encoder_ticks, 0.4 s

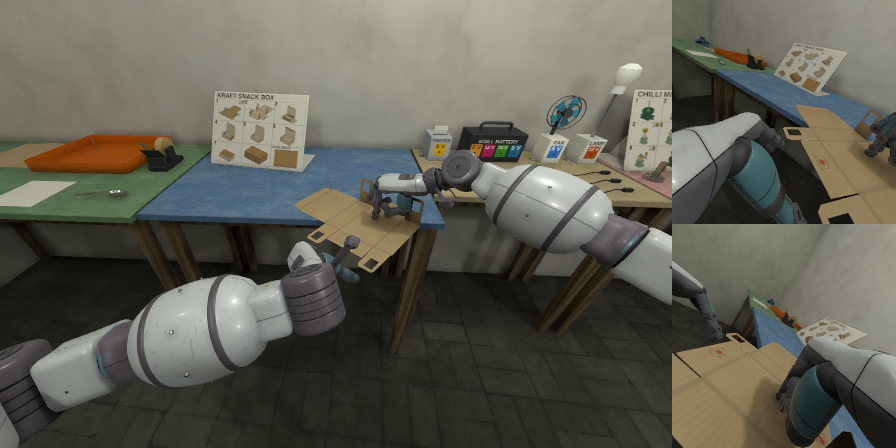R joints 103 47 -67 85 106 -44 -40, 890 -147 816, 19 31 -93, 46 81 36, 0, tips 30 54 100, 26 59 153, 8 54 93. L joints 89 33 -72 125 5 -96 137, 727 -9 783, 54 -47 -70, -66 -75 -1, 115, tips 21 10 153, 29 -123 155, 5 -127 155. Torso joints 273. Base. Head -2 36. Camera 267 -3 1238, 81 -3 -59, -4 -100 0
3225,2582,1290,3013,3259,1551,1598,0,30,54,100,26,59,153,8,54,93,3058,2427,1232,3472,2104,953,3605,115,21,10,153,29,-123,155,5,-127,155,273,0,0,2048,2021,2457

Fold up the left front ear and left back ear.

3223,2579,1289,3009,3257,1550,1596,0,30,54,99,25,61,154,8,54,94,3094,2385,1256,3431,2147,937,3575,115,21,10,153,29,-127,154,5,-127,155,273,0,0,2048,2021,2457
